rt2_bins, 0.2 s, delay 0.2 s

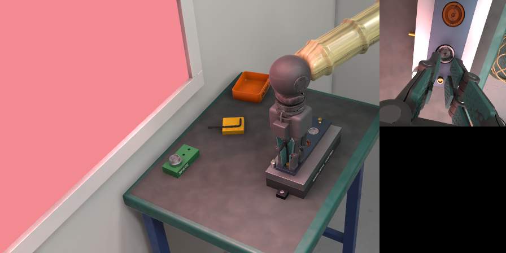R 684 76 889, 0 0 -100, -100 -9 0, 18. Camera 120 808 1746, 61 -48 -62, -69 -71 -13

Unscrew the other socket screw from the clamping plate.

0 125 130 128 127 128 45 214
